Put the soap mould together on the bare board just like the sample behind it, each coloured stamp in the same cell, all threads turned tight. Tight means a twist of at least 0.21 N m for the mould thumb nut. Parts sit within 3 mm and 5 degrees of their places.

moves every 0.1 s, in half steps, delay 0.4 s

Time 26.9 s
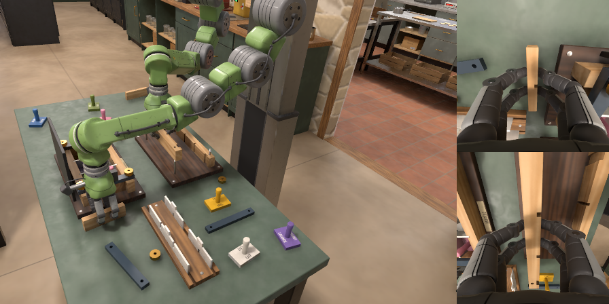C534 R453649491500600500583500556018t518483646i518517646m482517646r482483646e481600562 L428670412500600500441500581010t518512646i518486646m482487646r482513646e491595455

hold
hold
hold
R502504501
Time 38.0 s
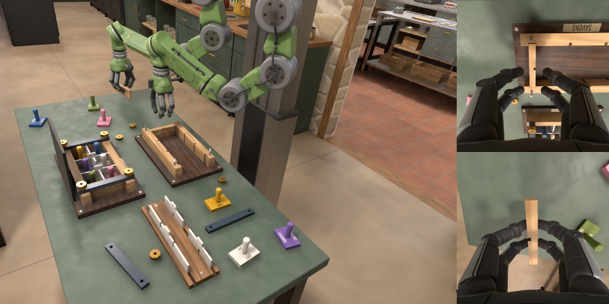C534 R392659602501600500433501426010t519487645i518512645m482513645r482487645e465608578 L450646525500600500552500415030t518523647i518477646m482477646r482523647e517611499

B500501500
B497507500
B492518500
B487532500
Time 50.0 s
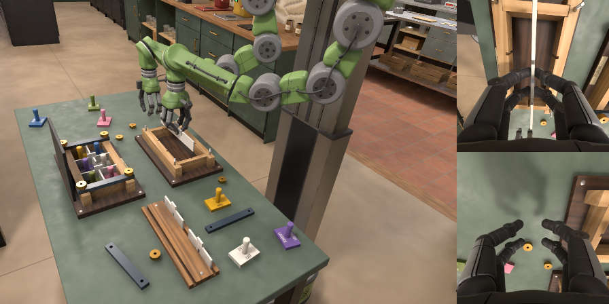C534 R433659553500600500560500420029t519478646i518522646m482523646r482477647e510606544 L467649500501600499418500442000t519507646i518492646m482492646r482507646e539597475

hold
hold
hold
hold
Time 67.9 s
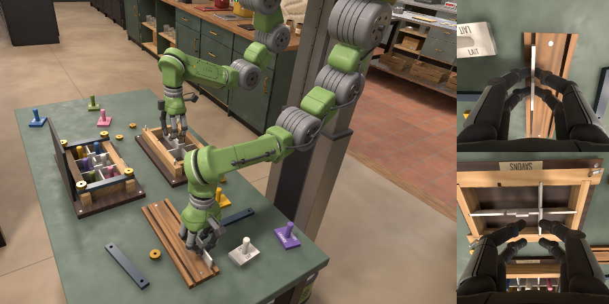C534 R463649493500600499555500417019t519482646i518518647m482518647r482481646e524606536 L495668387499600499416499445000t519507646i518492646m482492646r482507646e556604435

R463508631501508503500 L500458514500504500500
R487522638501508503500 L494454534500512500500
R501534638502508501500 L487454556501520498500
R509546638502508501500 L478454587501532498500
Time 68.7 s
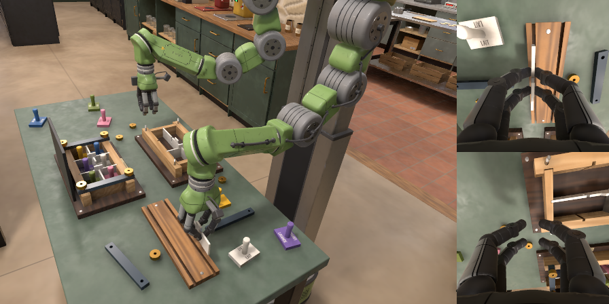C534 R436648533500600499545499411019t519482646i518518647m482518647r482481646e510603540 L494658393499600499413499452000t519507646i518492646m482492646r482507646e557602438

R498518542 L464462637501552498500
R501508517503502502500 L463466634503550499500
L466470634503550499500
R504498498 L466478634503550499500
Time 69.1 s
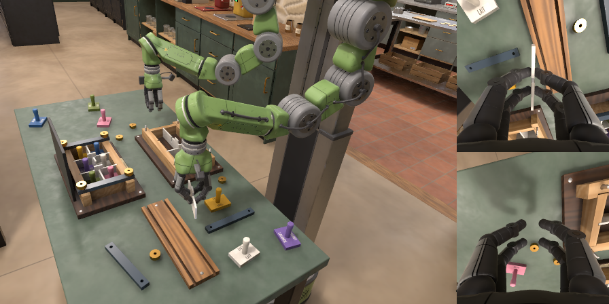C534 R436657557501600498540498408019t519482646i518518647m482518647r482481646e511606545 L487648417499600499402499480000t519507646i518492646m482492646r482507646e557600447

L465484635503550499500
L465492635503550499500
L465500635502550501500
L465510635502550501500
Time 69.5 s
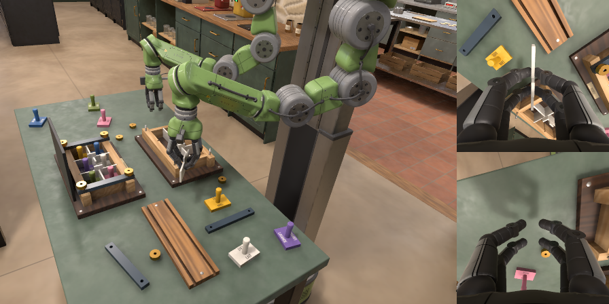C534 R436659563500600500539499408019t519482646i518518647m482518647r482481646e510607546 L479641444500600498401500515000t519507646i518492646m482492646r482507646e554596455

L465516635502550501500
L466520626502548501500
L470524617502544501500
Re497502501 L476526597502536501500e464480546
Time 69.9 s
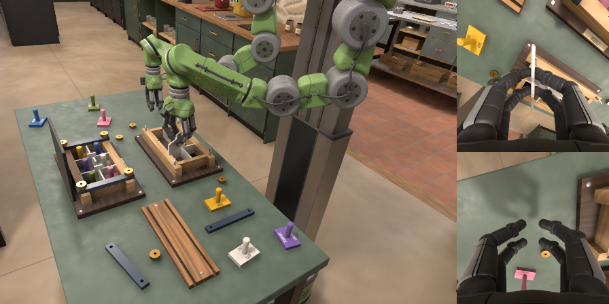C534 R436659563500600500539500408019t519482646i518518647m482518647r482481646e510607546 L472640472500600499412501548000t519507646i518492646m482492646r482507646e547593463

L483528573503528502500
L491528542503516502500
L497526519503508502500
L499524504
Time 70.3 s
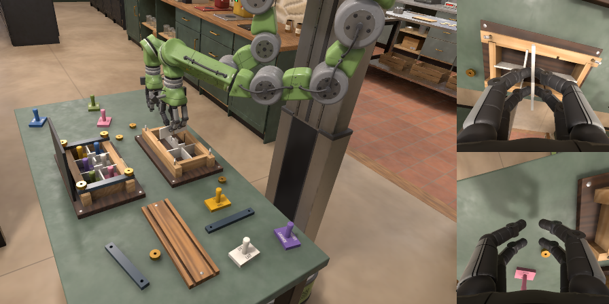C534 R435659563500600500539500408019t519482646i518518647m482518647r482481646e510607546 L465644498501600498433502575000t519507646i518492646m482492646r482507646e537590475

L503520499
L501514498
L503508499
hold
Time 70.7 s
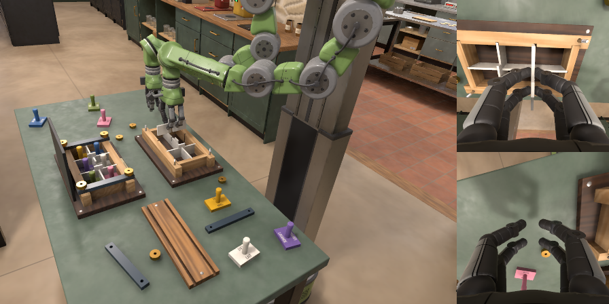C534 R435659563500600500539500408019t519482646i518518647m482518647r482481646e510607546 L462650508501600499444501583000t519507646i518492646m482492646r482507646e533589480

L503498499499500502500
hold
hold
hold
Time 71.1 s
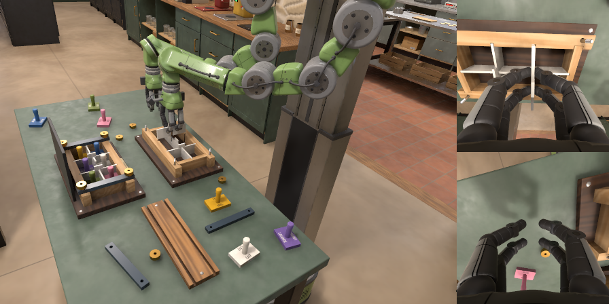C534 R436659563500600500539500408019t519482646i518518647m482518647r482481646e510607546 L461653508500600500445500583000t519507646i518492646m482492646r482507646e533590480

hold
R504498498
L504498498
hold
hold
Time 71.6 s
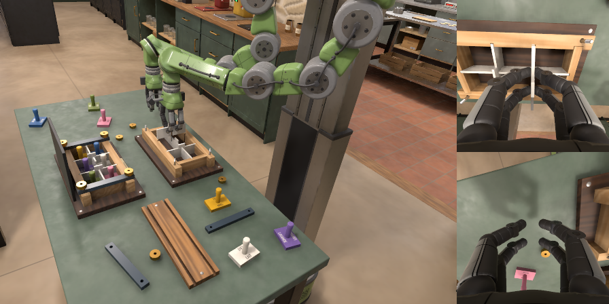C534 R436659563500600500539500408019t519482646i518518647m482518647r482481646e510607546 L461653508500600499445500583000t519507646i518492646m482492646r482507646e534590480

hold
hold
hold
hold
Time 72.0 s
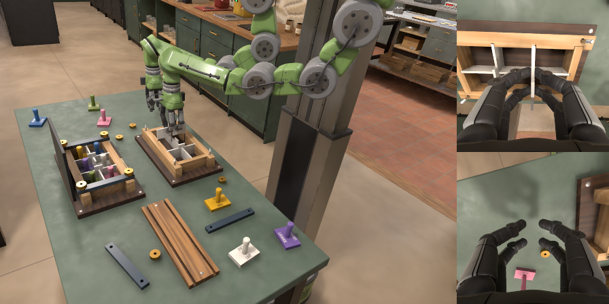C534 R436659563500600500539500408019t519482646i518518647m482518647r482481646e510607546 L462653508500600499445500583000t519507646i518492646m482492646r482507646e534590480

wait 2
L503502502
L505506503503500499500
L505514503
L504518501
L503516499
L503510499
hold
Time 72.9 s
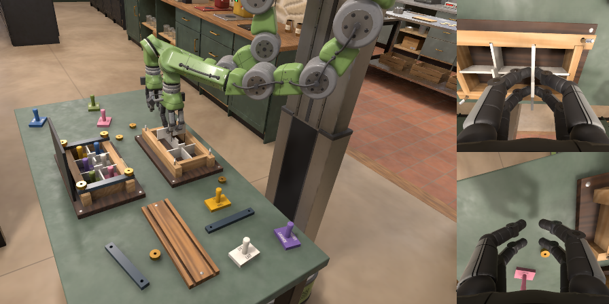C534 R436659563500600500539500408019t519482646i518518647m482518647r482481646e510607546 L462654509500600500445500583000t519507646i518492646m482492646r482507646e534590480

hold
hold
L503502499
L504506498
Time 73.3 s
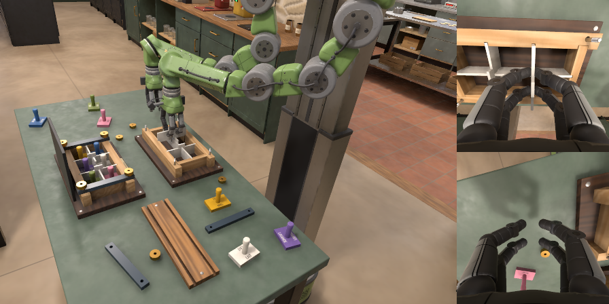C534 R436659563500600500539500408019t519482646i518518647m482518647r482481646e510607546 L462657509500600500445500583000t519507646i518492646m482492646r482507646e534591480

L504514498
L504518498
L506516499
L504510498
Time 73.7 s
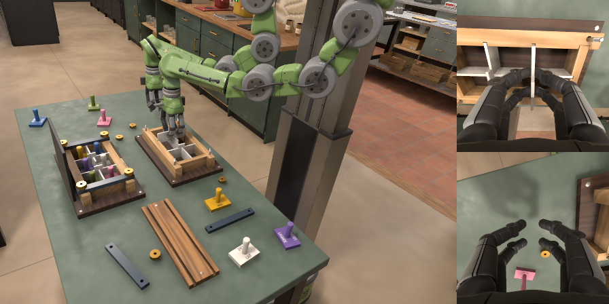C534 R436659563500600500539500408019t519482646i518518647m482518647r482481646e510607546 L462658509500600500445500583000t519507646i518492646m482492646r482507646e534592480

L503504499
hold
hold
hold
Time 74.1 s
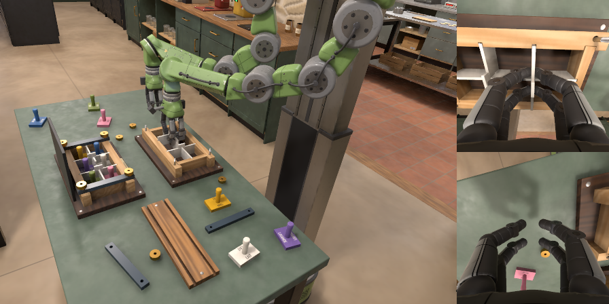C534 R436659563500600500539500408019t519482646i518518647m482518647r482481646e510607546 L462661509500600500445500583000t519507646i518492646m482492646r482507646e534593480

L504506498
L504512498
R503498499499500502500 L503516499
L503514499t500484492i500524487m500523487r500477488
L503508499t500495498i500509497m500508497r500492497
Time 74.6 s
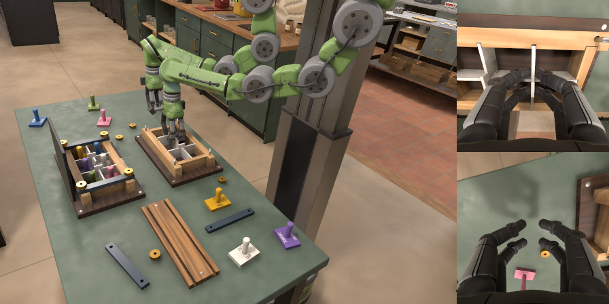C534 R436659563500600500539500408019t519482646i518518647m482518647r482481646e510607546 L462662509500600500445500583000t519507646i518492646m482492646r482507646e534593480

L504502498t500501500i500499500m500499500r500501500
Lt500501500m500499500
Lt500502499i500498499m500499499r500501499
Lt500502499i500498499m500498499r500501499
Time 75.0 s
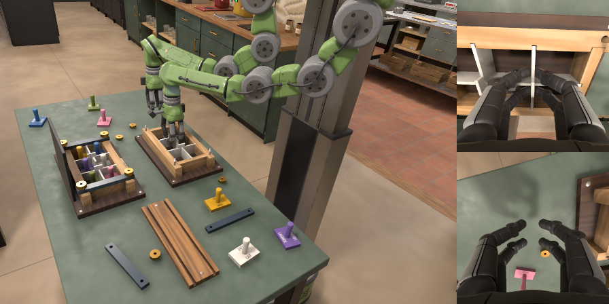C534 R436659563500600499539500408019t519482646i518518647m482518647r482481646e511607546 L462665509500600500445500583000t519507646i518492646m482492646r482507646e533593480

L503498499t500505500i500494500m500494500r500506500
L503486499t500508500i500492500m500492500r500510500
L503470499r500508501
L504458501t500504500
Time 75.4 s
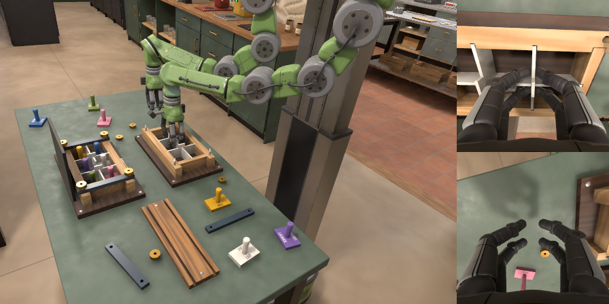C534 R436659563500600499539500408019t519482646i518518647m482518647r482481646e511607546 L462665508500600500445500583004t519510646i518490646m482490646r482510646e533594480

R502496497t500497500i500503500m500503500r500498500 L504452498r500501500
R503488488500496500500t500492500i500508500m500508500r500493500 L504448491500496500500m500500501
R503478473500492500500r500493500 L508448477498492499500
R506468448500484500500 L515454452498486499500
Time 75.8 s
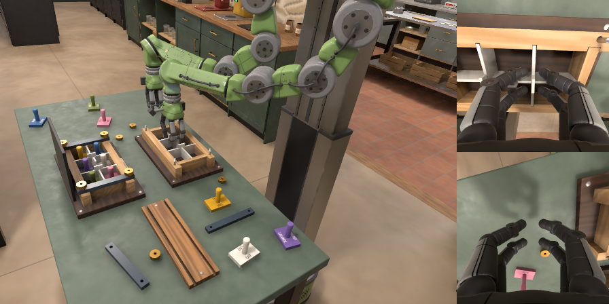C534 R436659563500600499539500408019t519482646i518518647m482518647r482481646e511607546 L462662508500600501444499583018t518517646i518483646m482483646r482518647e534593479

R509460422500476500500 L521460425500478500500
R512456395500468500500 L530468397500470500500
R517456377500462500500 L537474380498464499500
R523458369500458500500 L543480370499462497500
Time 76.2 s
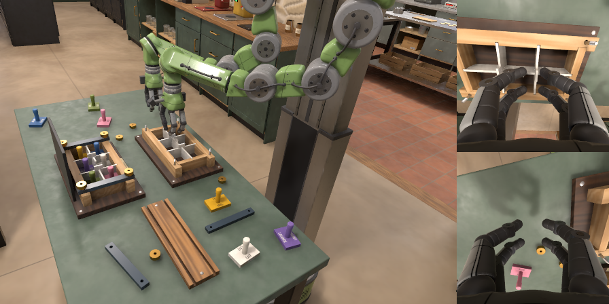C534 R436656559500600499542500409033t519475647i518524647m482524647r482476647e511607545 L463651506500600500442500581020t518518646i518482646m482482647r482518646e535591478

R527460366498456499500 L545484369499460497500
R533466368498456499500 L549490369499460497500
R540474368498456499500 L552496371498458499500
R548482371497458501500 L557500372498458499500
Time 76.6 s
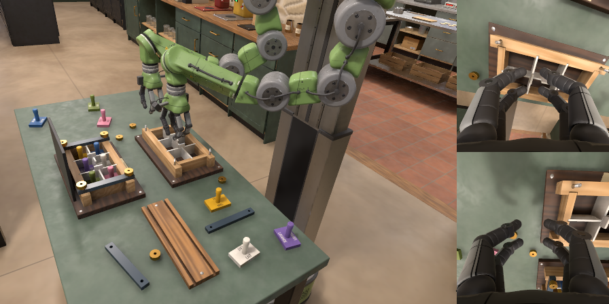C534 R438648537500600500562500422035t519474647i518526647m482526647r482474647e513604541 L469645485499600500425499567020t518518646i518482646m482482647r482518646e543594469

R552488371497456501500 L560502371497460498500
R559492376498456499500 L563506374498460496500
R564496379498456499500 L566508376499460497500
R569502382498458499500 L570512378498460499500
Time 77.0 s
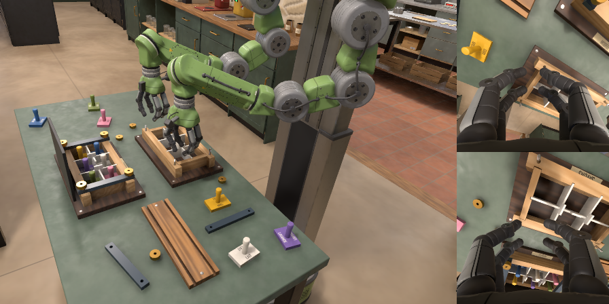C534 R445642510500600500583501445035t519474647i518526647m482526647r482474647e515601536 L478643459499600501410499543020t518518646i518482646m482482647r482518646e553596460

R574506386498458499500 L571512379498460499500
R582510389498458499500 L574514381498458499500
R587514392497456501500 L578514384498458499500
R591518397497456501500 L581514386497460498500
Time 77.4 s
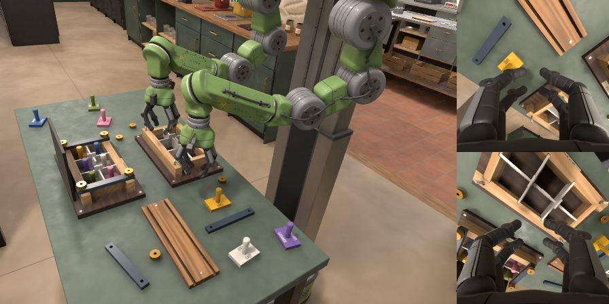C534 R457641485499600500596501473035t519474647i518526647m482526647r482474647e516600531 L491644433499600501401499516020t518518646i518482646m482482647r482518646e562598453

R594520402498456499500 L584514388497460498500
R598524407498458499500 L587514392498460499500
R601524411497458498500 L586512396498460499500
R601526418497460498500 L577510410498466499500
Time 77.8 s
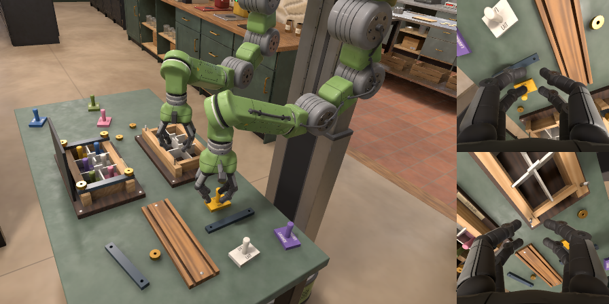C534 R473643462499600500600501503035t519474647i518526647m482526647r482474647e517601523 L505647409499600501401499487020t518518646i518482646m482482647r482518646e569600450

R597524427498462499500 L566508426498472499500
R580524445498470499500 L548506450499480497500
R559520462496476499500 L532502471498486499500
R535518480496486499500 L515500488
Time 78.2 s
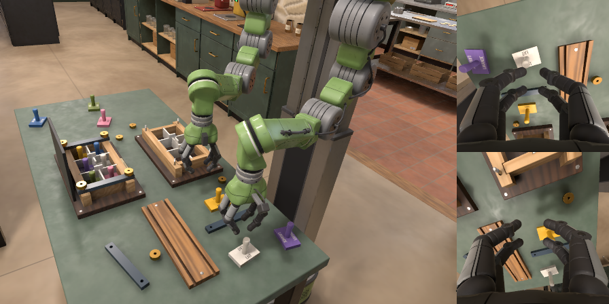C534 R493648443499600500595500532035t519474647i518526647m482526647r482474647e520602515 L522650388499600501408500461020t518518646i518482646m482482647r482518646e572601445

R516514491498494499500
R504510501 L499496504498500499500
L501498503
hold
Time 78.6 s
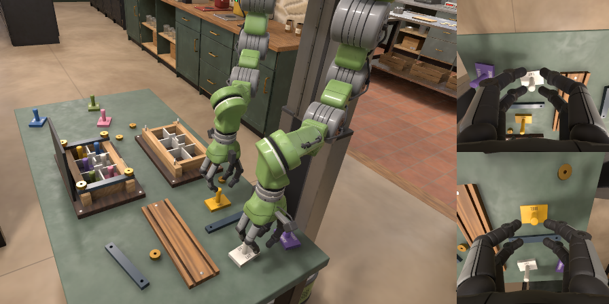C534 R508653432499600500586501551035t519474647i518526647m482526647r482474647e523603508 L531651378499600501414500449020t518518646i518482646m482482647r482518646e573601441

hold
L501498503
hold
hold
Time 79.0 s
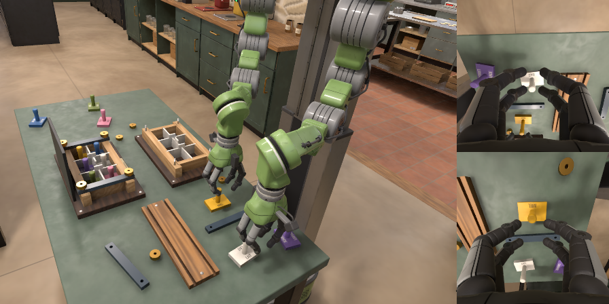C534 R509655432500600500586500552035t519474647i518526647m482526647r482474647e524604507 L531651378500600500414500449020t518518646i518482646m482482647r482518646e573601441

hold
R499500504 L499498504
R498500506 L497498505
hold
L499498504
hold
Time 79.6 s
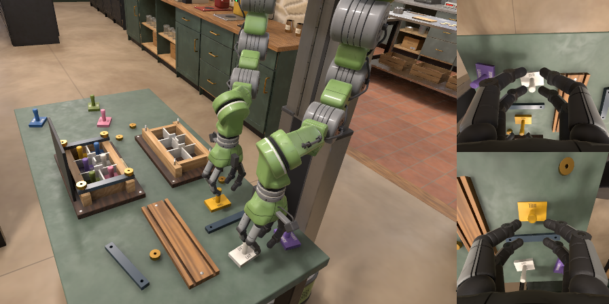C534 R509655432500600500586500552035t519474647i518526647m482526647r482474647e524604507 L531651378500600500414500449020t518518646i518482646m482482647r482518646e573601441

hold
R500506500t500504500i500496500m500496500r500504500
R501514498t500505499i500492498m500492498r500508498
R501524498500502500500t500502500i500498500m500498500r500502500
R502532501t500504499i500494499m500494499r500506499
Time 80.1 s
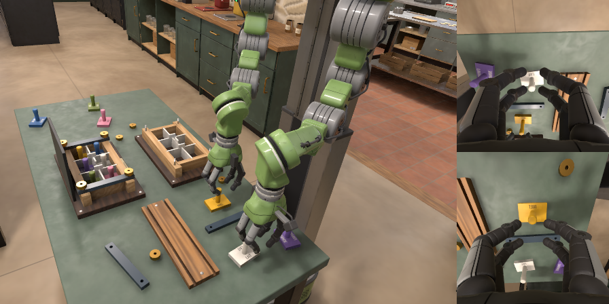C534 R509655432500600500586500551035t519474647i518526647m482526647r482474647e524604507 L531651378500600500414500449020t518518646i518482646m482482647r482518646e573601441

R501530503t500500501i500501501m500501501r500498501
R501520503t500501501i500499501m500499501r500501501
R501508503t500503501i500497501m500497501r500503501
Rt500505500i500495500m500495500
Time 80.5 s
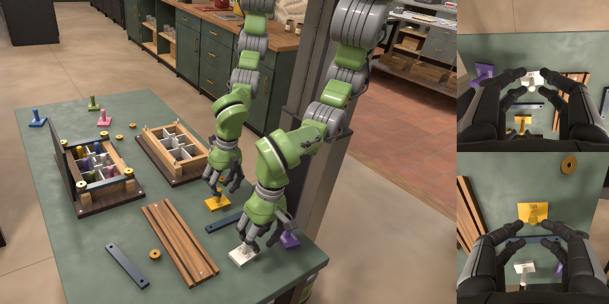C534 R509658431500600500586500551026t519478646i518521646m482521646r482480646e524605507 L531651378500600500414500449020t518518646i518482646m482482647r482518646e573601441

Rt500506500i500494500m500494500r500505500
Rt500506500i500495500m500494500r500506500
Rt500504498i500494498m500495498r500506498
Rt500510496i500485494m500486494r500514494
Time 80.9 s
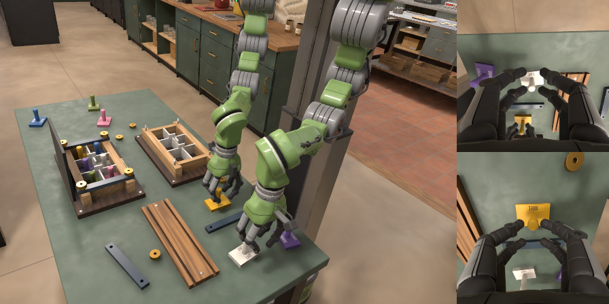C534 R509663431500600500586500551024t519479647i518520647m482520647r482480647e524606507 L531651378500600500414500449020t518518646i518482646m482482647r482518646e573601441

Rt500515492i500477488m500480489r500520489
Rt500513494i500480491m500485493r500515493
Rt500514494i500480491
Rm500489496r500511496
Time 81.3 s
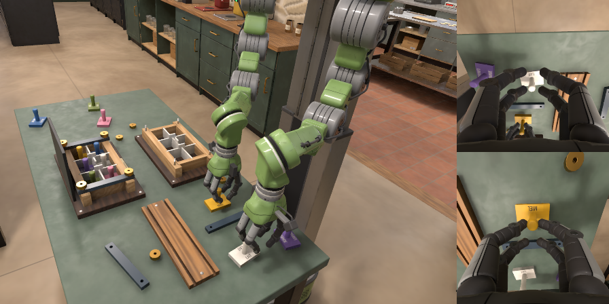C534 R509662432500600500586500551015t519485647i518516647m482513647r482486647e524606507 L531651378500600500414500449020t518518646i518482646m482482647r482518646e573601441

R501490503t500514494i500479491m500489495r500511495
R501478503i500480491
R501458503
R501440503t500513495i500481492m500490496r500510496
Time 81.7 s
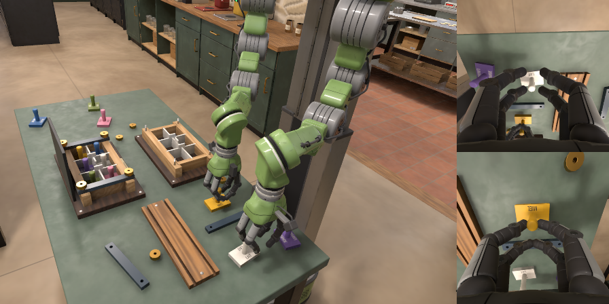C534 R509663432500600500586500551012t519486646i518514646m482506643r482494643e524606507 L531651378500600500414500449020t518518646i518482646m482482647r482518646e573601441

R501420503
R501412503500498500500
R501416503t500512495i500483493m500492496r500508496
R501428503t500511496i500484494m500493497r500507497
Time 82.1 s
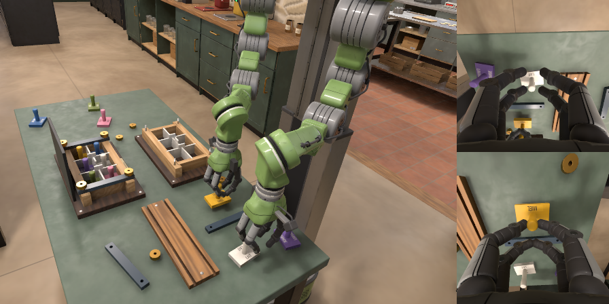C534 R509657431500600499586500551012t519486646i518514646m482505643r482494643e524605507 L531651378500600500414500449020t518518646i518482646m482482647r482518646e573601441

R501448503t500510496i500485494m500494497r500506497
R499466502i500486494m500495497r500505497
R501486503t500509497i500486495m500495498r500505498
R501494503i500487495m500496498r500504498
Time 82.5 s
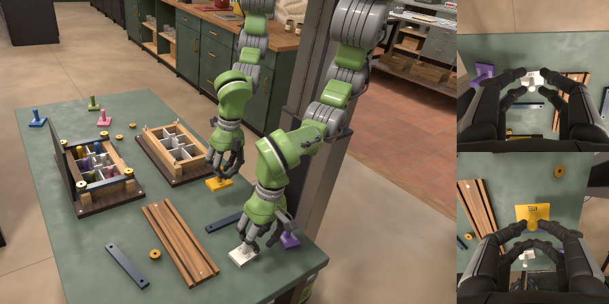C534 R509640432500600499586501552012t519486646i518514646m482506644r482494644e524599506 L531651378500600500414500449020t518518646i518482646m482482647r482518646e573601441

hold
hold
Rt500508497i500488496m500497499r500503499
Ri500489496m500498499 B500493500
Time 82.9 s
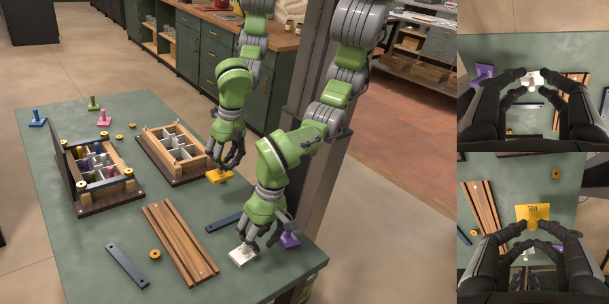C534 R509635432500600499586500552013t519485647i518514646m482506644r482494644e523595505 L531651378500600500414500449020t518518646i518482646m482482647r482518646e573601441

Rt500507497r500502499 B500481500
Ri500490496 B500466500
Rm500498499 B500454500
Rr500502499 B500444499
Ri500489496 B499438499
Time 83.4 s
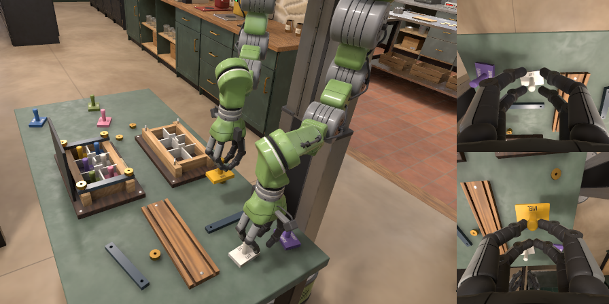C534 R509635432500600500586500552013t519485647i518514647m482506644r482493644e523594505 L530651379500600500414500449020t518518646i518482646m482482647r482518646e573601442

B499437499
Rt500508497i500488496m500497499r500503499 B500440500
B500446500
B500456500
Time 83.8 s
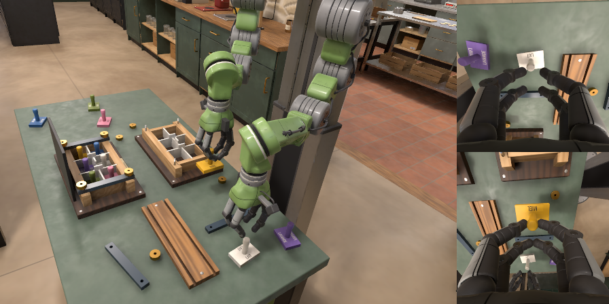C534 R499635446500600500586500552013t519485647i518514647m482507644r482493644e513595520 L521651393500600500414500449020t518518646i518482646m482482647r482518646e564601456

B500469500
B500482500
hold
hold
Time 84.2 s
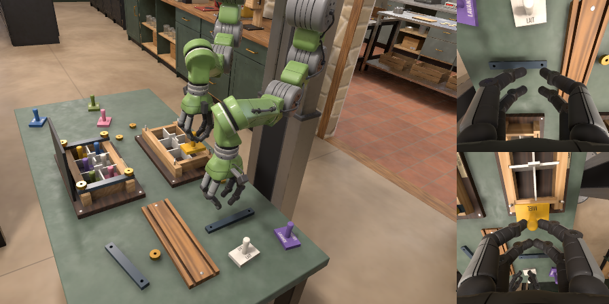C534 R485634468500600499586500551013t519485647i518514647m482506644r482493644e500594540 L507651415500600500414500449020t518518646i518482646m482482647r482518646e550601477

Rt500507497i500490496m500498499r500502499
hold
hold
Ri500489496
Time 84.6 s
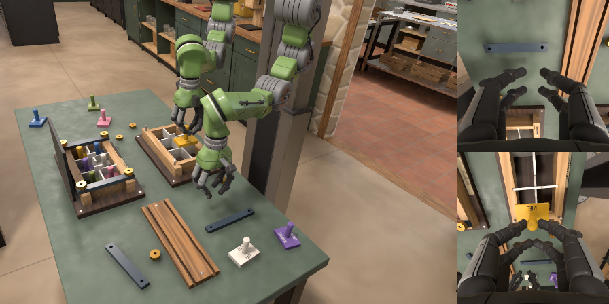C534 R480634476500600499586500551013t519485647i518514647m482506644r482493644e495594547 L501651422500600500414500449020t518518646i518482646m482482647r482518646e545601484

hold
Rt500508497i500488495m500497498r500503498
hold
hold
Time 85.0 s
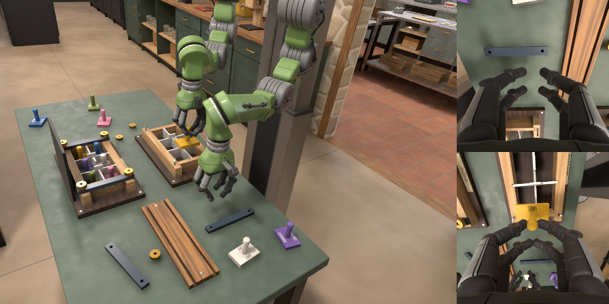C534 R481635474500600500586500551013t519485647i518514647m482507644r482493644e495594547 L503651421500600501414500449020t518518646i518482646m482482647r482518646e545601484

R494500508500510500500t500509497i500487495m500496499r500504499 L508500491500498500500t500503500i500497500m500496499r500503500
R484500521500522500500t500510496i500486494m500495498r500506498 L516502479t500508500i500492500m500492499r500508500
R466502540500542500500m500494498e491504525 L533504457498494499500
R452504554500560500500e491500539 L548508436498490499500m500494500e499498483
